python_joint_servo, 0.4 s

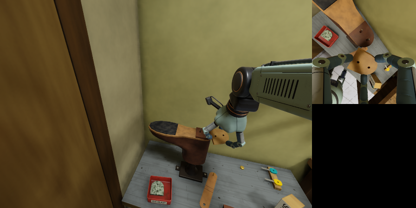R joints 15 -9 105 4 55 78, 419 -101 311, 31 -6 -95, -8 -100 4, 56, tips 0 -37 141, 31 18 138, -31 17 138. Torso joints 216. Base. Head -9 29. Camera 65 196 668, 86 -14 -49, -16 -99 0
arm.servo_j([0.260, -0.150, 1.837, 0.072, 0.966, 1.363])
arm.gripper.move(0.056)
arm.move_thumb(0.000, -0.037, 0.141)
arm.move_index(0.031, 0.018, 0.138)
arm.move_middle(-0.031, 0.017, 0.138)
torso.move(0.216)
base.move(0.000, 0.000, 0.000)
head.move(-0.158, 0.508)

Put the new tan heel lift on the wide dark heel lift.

arm.servo_j([0.185, 0.191, 1.333, 0.051, 1.417, 1.803])
arm.gripper.move(0.041)
arm.move_thumb(0.000, -0.024, 0.136)
arm.move_index(0.018, 0.010, 0.134)
arm.move_middle(-0.019, 0.011, 0.134)
